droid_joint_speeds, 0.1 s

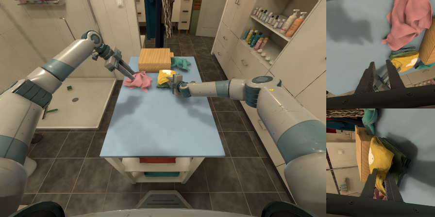R joints 77 21 -111 73 -9 -30 27, 886 -38 65, 85 37 -38, -40 -1 -91, 22. L joints 73 34 -60 69 93 -79 -63, 778 188 182, 15 -53 -83, 98 1 17, 31. Torso joints 768. Base. Head 0 50. Camera 135 1 638, 64 0 -77, 0 -100 0

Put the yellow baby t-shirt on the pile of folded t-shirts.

[0.02, 0.15, -0.04, 0.32, -0.04, -0.18, 0.01, 0.83, 0.00, 0.00, 0.00, -0.01, 0.00, 0.00, -0.01, 0.76, 0.002, 0.000, 0.000, 0.00, 0.00, 0.00]
